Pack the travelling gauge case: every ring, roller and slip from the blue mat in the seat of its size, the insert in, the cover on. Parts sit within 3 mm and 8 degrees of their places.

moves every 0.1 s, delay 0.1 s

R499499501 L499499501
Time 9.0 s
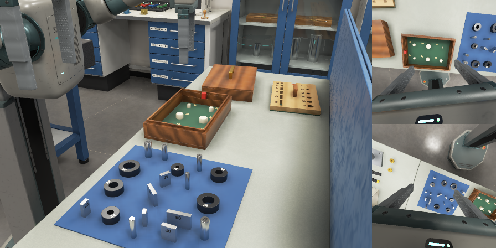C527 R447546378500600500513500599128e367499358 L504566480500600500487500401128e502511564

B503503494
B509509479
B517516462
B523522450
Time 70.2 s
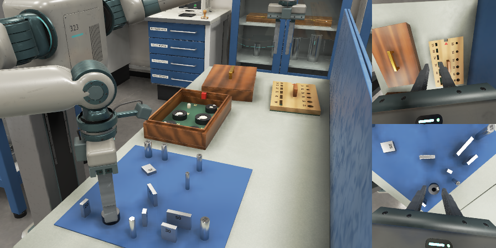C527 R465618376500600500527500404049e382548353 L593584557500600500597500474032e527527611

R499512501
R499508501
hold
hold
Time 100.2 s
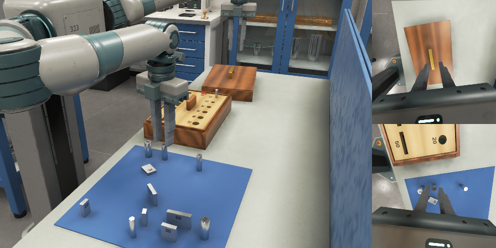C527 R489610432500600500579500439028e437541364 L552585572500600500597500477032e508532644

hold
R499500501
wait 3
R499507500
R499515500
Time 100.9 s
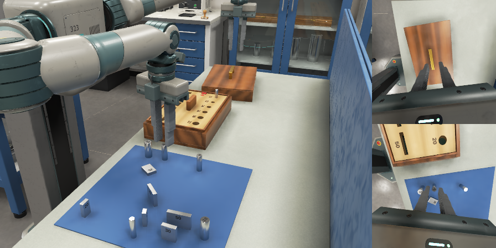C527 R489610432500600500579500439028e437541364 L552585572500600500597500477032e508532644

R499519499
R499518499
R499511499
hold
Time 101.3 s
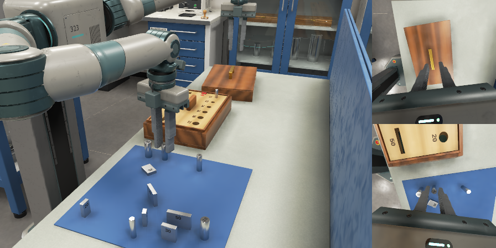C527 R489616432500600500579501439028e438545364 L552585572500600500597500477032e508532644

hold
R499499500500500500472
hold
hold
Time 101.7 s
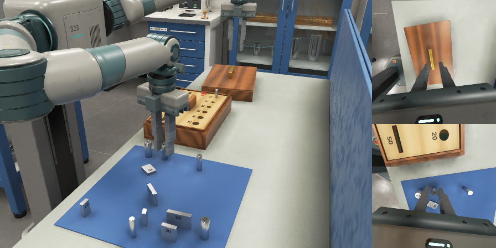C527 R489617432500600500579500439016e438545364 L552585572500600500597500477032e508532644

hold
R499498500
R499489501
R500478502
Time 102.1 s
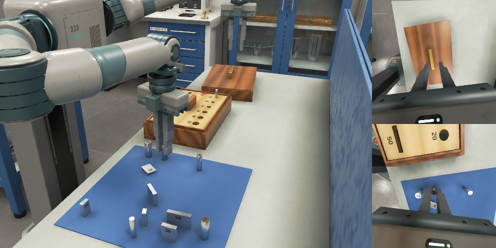C527 R489615432500600501579501439015e438545364 L552585572500600500597500477032e508532644

R505468510
R511463520
R520464534e537476524
R526469543499499500500e546476532
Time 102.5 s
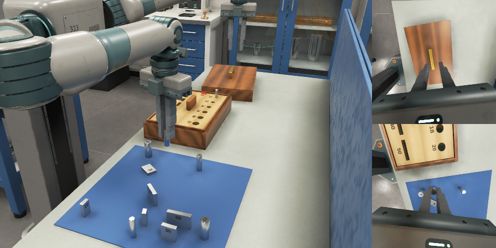C527 R492605438500600501579501439015e444538368 L552585572500600500597500477032e508532644

R530475550e550480537
R531479552500499499500e550485542
R532481553501499499500e547486544
R531482553501499499500
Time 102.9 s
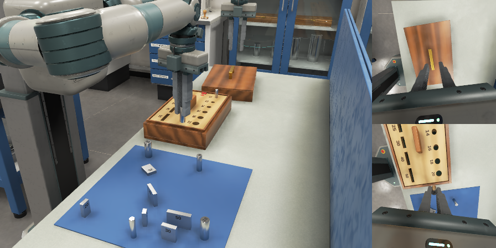C527 R505596458499600500580500440015e461531383 L552585572500600500597500477032e508532644

R532485553
R531491552500499499500
R526504544
R519516534500499499500
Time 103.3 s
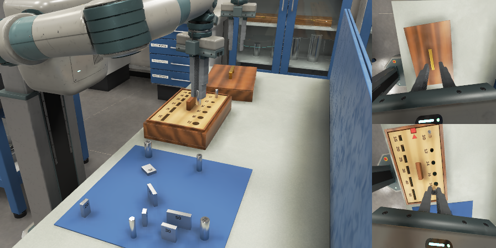C527 R514594474499600499580500441015e475529399 L552585573500600500597500477032e508532644

R511523519501499499500
R504522508
R500515501
hold
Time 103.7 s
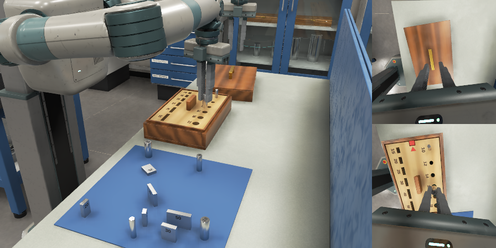C527 R517601479500600500581500441015e479533403 L552585572500600500597500477032e508532644

hold
hold
hold
hold
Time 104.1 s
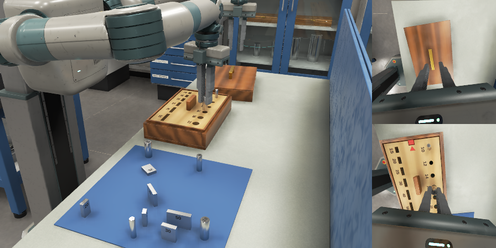C527 R518602479500600500581500441015e479534403 L552585572500600500597500477032e508532644

hold
hold
R498499499
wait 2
R498500499
R499502499
R499504499
R499504499
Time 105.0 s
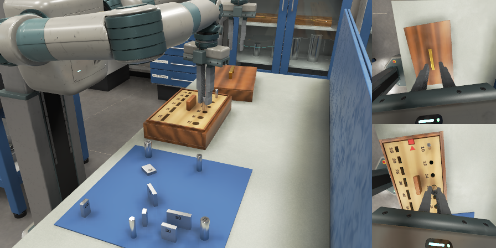C527 R517603479500600500581500441015e479534403 L552585572500600500597500477032e508532644

R499504499
R498504499
R498505499
R499505500
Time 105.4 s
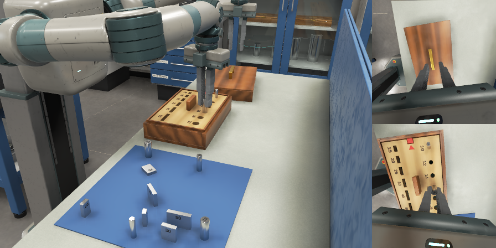C527 R517605479500600500581500441015e479535402 L552585572500600500597500477032e508532644

R499505500
R499505500
R498505499
R498505499
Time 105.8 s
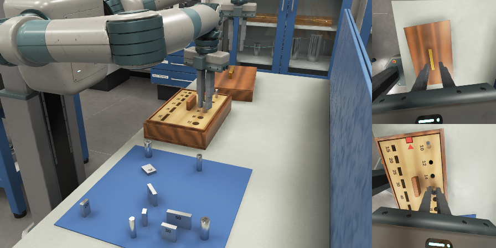C527 R517607479500600500581500441015e479537403 L552585572500600500597500477032e508532644

hold
hold
R499500499
hold
hold
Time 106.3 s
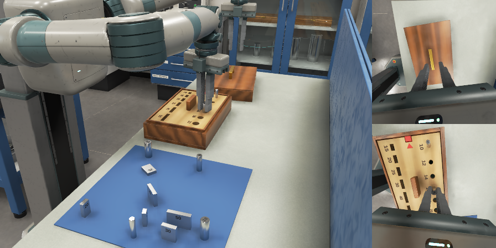C527 R517608479500600500581500441015e479537402 L552585573500600500597500477032e508532644

R499500499500500500510
R499500499500500500508
hold
hold
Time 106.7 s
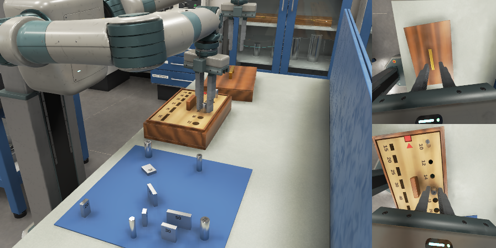C527 R517608479500600500581500441025e479538402 L552585572500600500597500477032e508532644

R498494500
R498484500
R498472499
R496461497
R489460489500500500509e489474492
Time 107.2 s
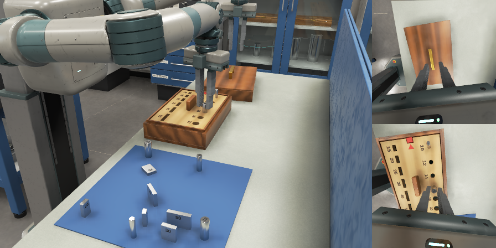C527 R517600478500600500581500441023e478533402 L552585572500600500597500477032e508532644

R476468475
R465482463
R459494456
R456503455
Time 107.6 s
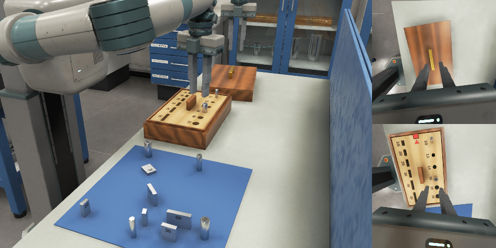C527 R509592470500600500581500441032e469528392 L552585573500600500597500477032e508532644

R456507455
R456510455
R457511455
R457513455e451511462
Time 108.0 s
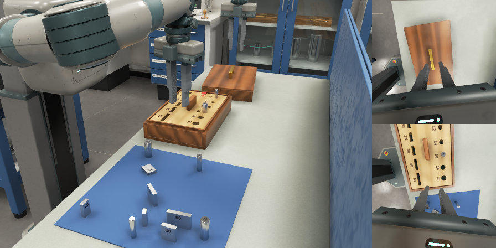C527 R495595454501600501581500441032e454531376 L552585572500600500597500477032e508532644

R458516456
R463520462
R470525470
R480527480
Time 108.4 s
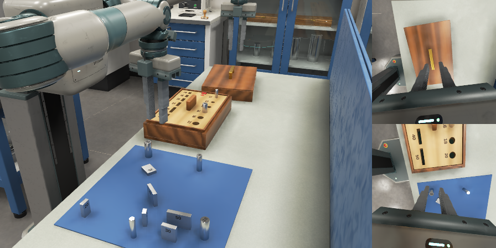C527 R481601440501600501581500441032e437537365 L552585572500600500597500477032e508532644

R489526489
R495519495
R498510498
hold
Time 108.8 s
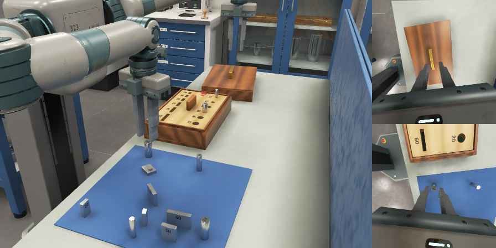C527 R478609436500600501581500441032e434542363 L552585572500600500597500477032e508532644

hold
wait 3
R499500501
hold
hold
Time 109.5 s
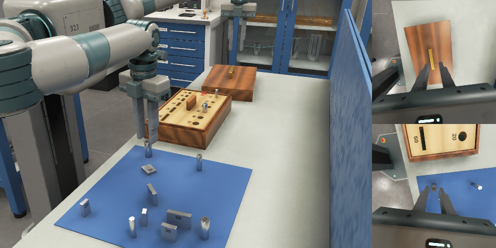C527 R478610436500600500581500441032e434542363 L552585572500600500597500477032e508532644

hold
R499507500
R499515500
R499519500
R499517500
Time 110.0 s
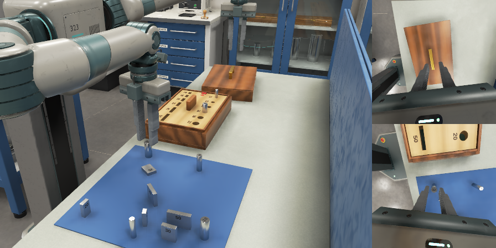C527 R478613436500600500581500441032e435544363 L552585572500600500597500477032e508532644

R499511500
hold
hold
R499500500500500500468
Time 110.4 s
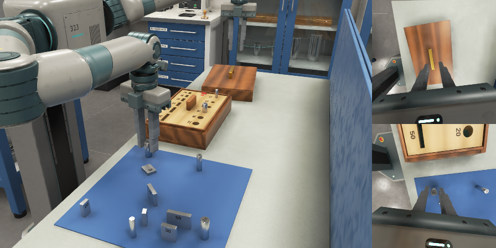C527 R478617436500600500581500441032e435546363 L552585572500600500597500477032e508532644

hold
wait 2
R499498500
R499490500e500492500
R500479501e502486502
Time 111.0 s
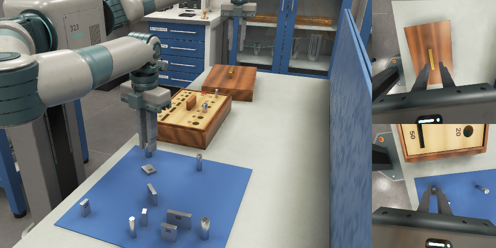C527 R478616436500600500581501441019e435546363 L552585572500600500597500477032e508532644

R507468505e509478507
R516462512
R527462520
R536465527
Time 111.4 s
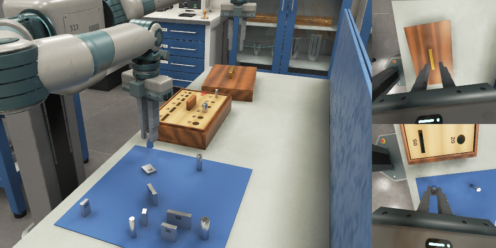C527 R483605439500600500581501441019e440538366 L552585572500600500597500477032e508532644

R542470531
R545474533
R546479534
R545486534
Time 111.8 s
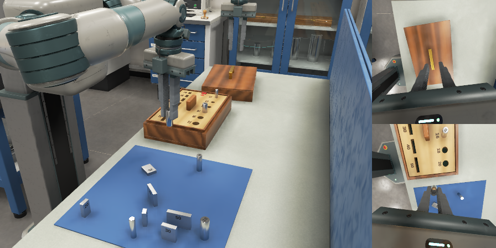C527 R498596451499600500581501441019e456532377 L552585572500600500597500477032e508532644

R538500529e535498531
R529513521
R516521512
R506522504
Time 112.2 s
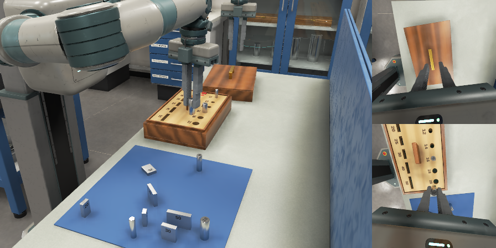C527 R509597459499600500581501441019e466533386 L552585573500600500597500477032e508532644

R500515500500500499500
hold
hold
hold
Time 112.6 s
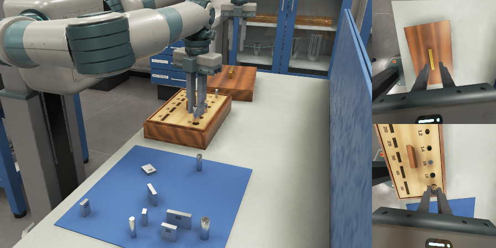C527 R510602459500600500581500441019e466535386 L552585572500600500597500477032e508532644

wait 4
R498499499
hold
hold
R499500499
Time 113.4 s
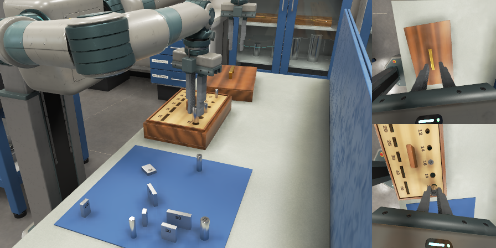C527 R510602459500600500581500441019e466535386 L552585572500600500597500477032e508532644

R499502500
R500503500
R499504500
R499504500
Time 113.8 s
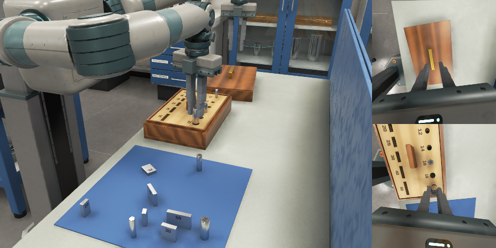C527 R510604459500600500581500441019e466536386 L552585572500600500597500477032e508532644

R499505500
R499505500
R499505499
R499504499
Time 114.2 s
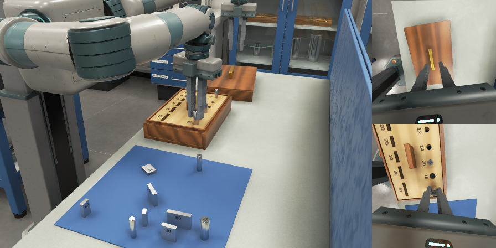C527 R510606459500600500581500441019e467537386 L552585572500600500597500477032e508532644

R498504499
R498505500
R498505500
R499504500
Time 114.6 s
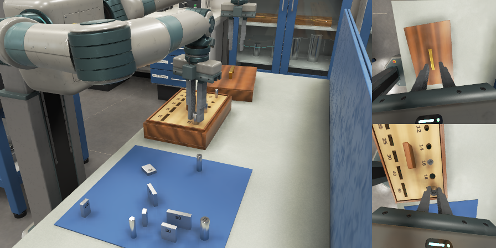C527 R510607459500600500581500441019e467538386 L552585572500600500597500477032e508532644

hold
hold
R499501499500500499510
R499501499500500500508
hold
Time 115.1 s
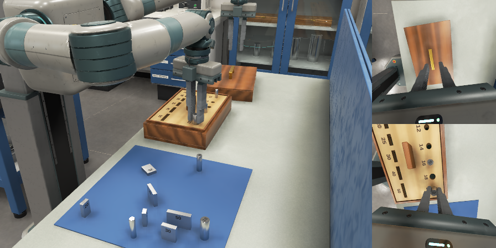C527 R510608459500600500581500441028e467539386 L552585572500600500597500477032e508532644

R499499500500500500500
R498497500
R498488500
R499477499
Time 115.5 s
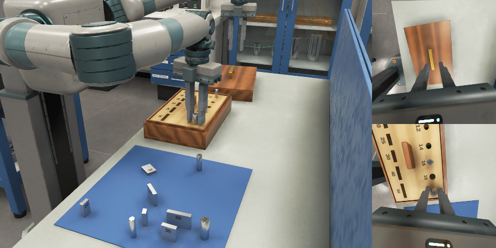C527 R510608459500600500581500441027e467538386 L552585572500600500597500477032e508532644

R499464496
R499457489
R500465471e481481486
R500480453
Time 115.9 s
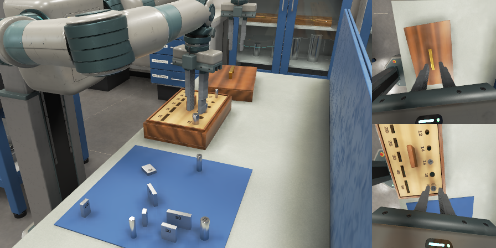C527 R510596457500600500581500441027e464531385 L552585573500600500597500477032e508532644

R500496441
R500507437
R500516437
R500522440
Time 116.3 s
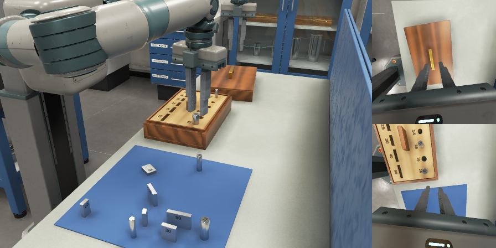C527 R511595438500600500581500441027e452534374 L552585572500600500597500477032e508532644

R500528450
R500530461
R499530477
R499525489
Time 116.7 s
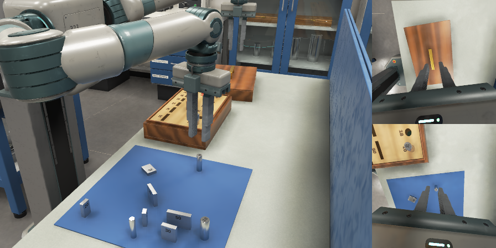C527 R511606420500600500581501441027e444541368 L552585572500600500597500477032e508532644

R499516496
hold
hold
hold
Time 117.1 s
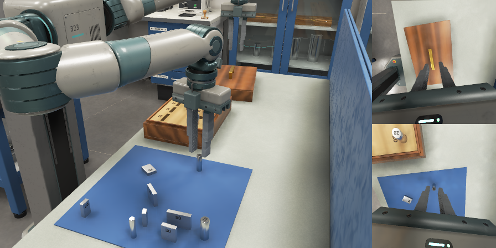C527 R511610419500600500581500441027e444543368 L552585572500600500597500477032e508532644

R499507500e502502501
R499515500e501506500
R499519500e501507500
R499517500
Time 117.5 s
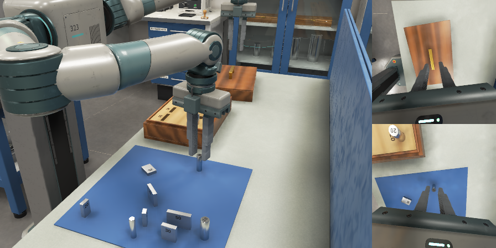C527 R511614419500600500581500441027e444545368 L552585572500600500597500477032e508532644

R499511500
R499505500
hold
R499499500500500499473
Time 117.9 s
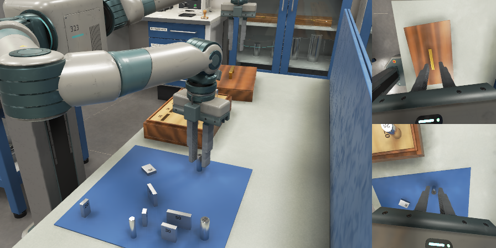C527 R511617419500600500581500441027e444546368 L552585572500600500597500477032e508532644

hold
hold
hold
R499498500
R499489500
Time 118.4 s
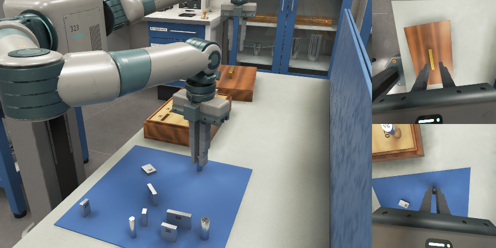C527 R511617419501600500581499441013e444546367 L552585572500600500597500477032e508532644

R499478502
R500467511
R502462524
R505463539
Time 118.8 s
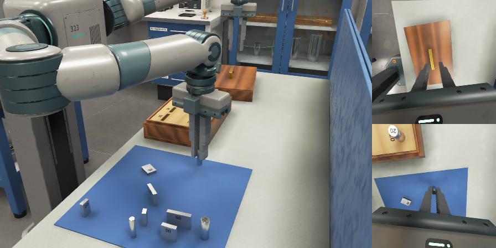C527 R512608423501600500581499441013e445541369 L552585572500600500597500477032e508532644

R507467550500500501500
R507472557
R507476560e539482534
R507479561e538482536
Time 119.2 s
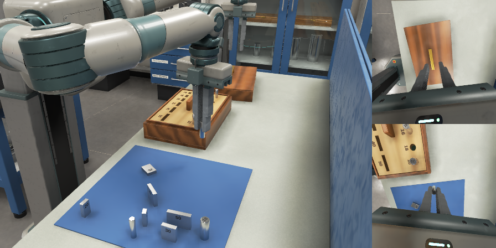C527 R514599439500600500581500441013e458535378 L552585572500600500597500477032e508532644

R507479561
R508479562
R508480562
R508481562
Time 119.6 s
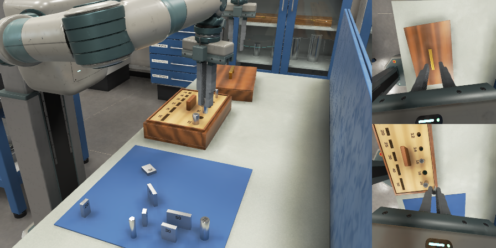C527 R518591463500600500581500441013e470529393 L552585572500600500597500477032e508532644

R507484561
R507495559
R506508554
R504524537
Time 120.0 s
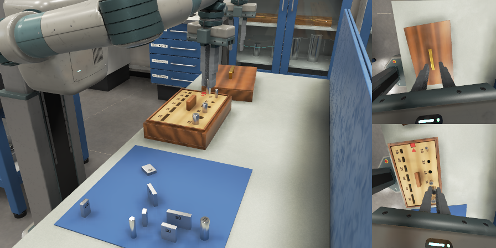C527 R520588482499600499581500441013e481526409 L552585573500600500597500477032e508532644

R501535518e511517513
R499535504e505518502
R499528499e503516499
R498516499
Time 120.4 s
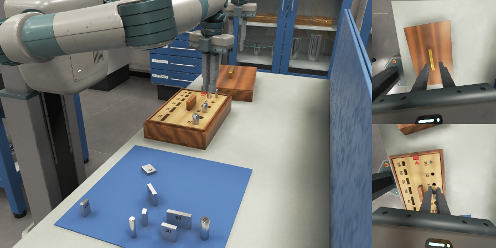C527 R521600488500600500581500441013e484532412 L552585572500600500597500477032e508532644

R499507500
hold
hold
hold
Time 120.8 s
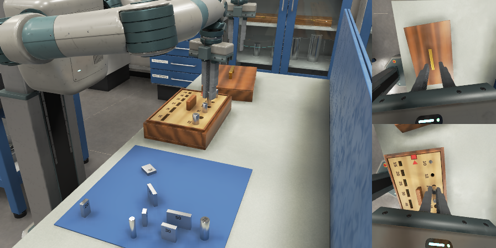C527 R521602489500600500581500441013e484533412 L552585572500600500597500477032e508532644

hold
R498501500
R499503500
R499504500
R499505500
R498505500
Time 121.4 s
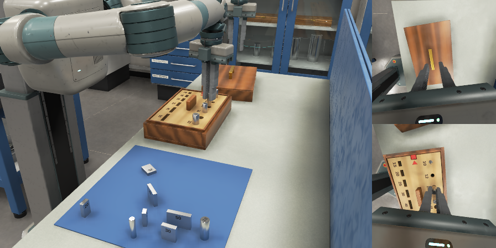C527 R521604489500600500581500441013e484534412 L552585572500600500597500477032e508532644

R498505499
R499505499
R499505499
R499504499
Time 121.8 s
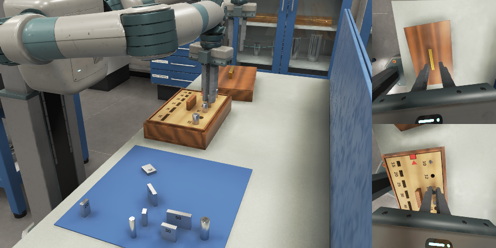C527 R521605489500600500581500441013e484535412 L552585572500600500597500477032e508532644

R499504500
R499504500
R499504500
R498503499
